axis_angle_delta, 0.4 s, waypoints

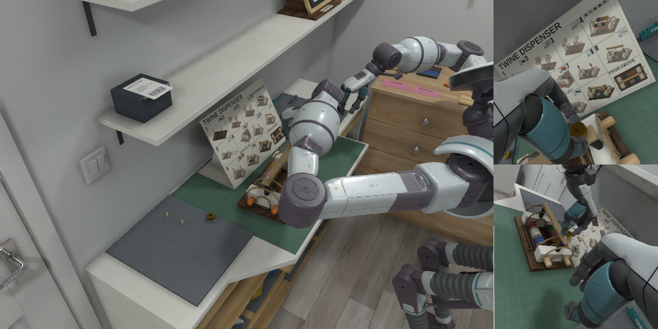R 624 -2 213, 7 16 -98, 41 89 18, 28, tips 21 34 153, 30 82 155, 6 82 154. L 681 262 177, 0 1 -100, -95 -32 -1, 13, tips 22 -35 153, 24 -79 155, 8 -56 78. Base. Camera -92 1229 1034, 57 -53 -63, -69 -73 -1

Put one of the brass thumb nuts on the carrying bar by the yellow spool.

right position: 0.0 0.0 0.0; gripper: 2.8; thumb: 0.0 0.0 0.0; index: 0.0 0.1 0.0
left position: 0.0 0.0 -0.9; rotation: -0.14 -0.94 0.30 0.1; gripper: 0.0; thumb: 0.2 -0.9 -0.2; index: 0.2 0.9 -0.2; middle: 0.0 0.0 0.0
base: 0.0 0.0 0.0
